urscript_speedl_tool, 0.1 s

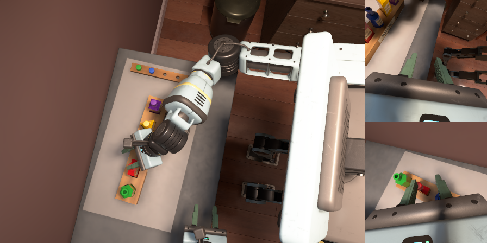R -173 925 46, -66 71 -24, -33 2 94, 42. L 61 887 -106, 8 71 70, 99 -1 -11, 42. Base. Camera 1076, -1 98 17, 100 1 0

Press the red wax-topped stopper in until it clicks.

speedl(in_tool([-0.058, 0.178, -0.072, 0.00, 0.00, 0.00]), a=5) # right
rq_move(158) # right
speedl(in_tool([0.000, 0.000, 0.000, 0.00, 0.00, 0.00]), a=5) # left
rq_move(157) # left
set_base([0.000, 0.000, 0.00])
